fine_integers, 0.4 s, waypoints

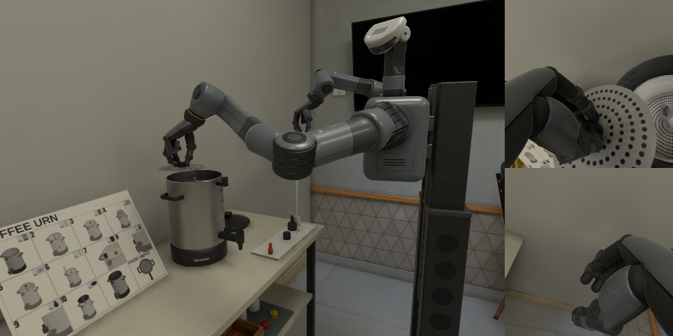R 400 -338 398, 1 -1 -100, 87 -50 1, 30, tips 16 23 124, 26 70 125, 6 70 125, -13 40 66. L 664 270 357, 0 1 -100, -100 -6 0, 16, tips 17 -30 124, 25 -62 125, 6 -63 124, -14 -42 56. Base. Camera 116 1163 539, 33 -92 -20, -94 -33 -3
40009,-33785,39764,27114,15695,36,3045,1642,2323,12375,2565,7034,12463,560,7002,12452,-1311,4025,6644,66447,27043,35668,-22857,21477,45,1556,1697,-3025,12353,2483,-6189,12522,560,-6273,12389,-1352,-4241,5637,0,0,0

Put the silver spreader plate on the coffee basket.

40020,-33806,39747,27120,15704,44,3072,1664,2266,12341,2577,7037,12461,560,6936,12453,-1333,4032,6580,67499,18547,32568,-22629,21735,5,106,1922,-4403,11956,2383,-5374,12285,560,-5763,12201,-1336,-4205,5660,-13,0,2
